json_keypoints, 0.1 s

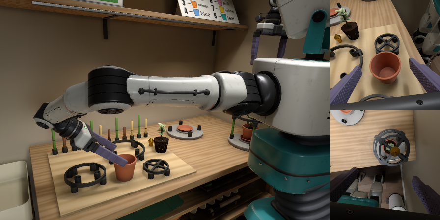R 440 -160 431, 0 0 -100, 0 -100 0, 128. L 299 522 110, 16 -75 -64, -98 -21 0, 112. Base. Camera -413 571 483, 92 -28 -28, -28 -96 5
{"right": {"points": [440.1, -159.8, 551.4, 440.2, -85.8, 431.4, 440.2, -233.8, 431.4]}, "left": {"points": [279.5, 612.4, 186.1, 234.3, 508.2, 109.6, 363.3, 535.5, 109.8]}, "base": [0.0, 0.0, 0.000]}

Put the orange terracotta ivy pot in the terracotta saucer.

{"right": {"points": [440.0, -160.2, 551.3, 440.0, -86.2, 431.3, 440.0, -234.2, 431.3]}, "left": {"points": [281.2, 616.4, 179.2, 234.8, 513.1, 102.3, 364.0, 539.3, 102.2]}}
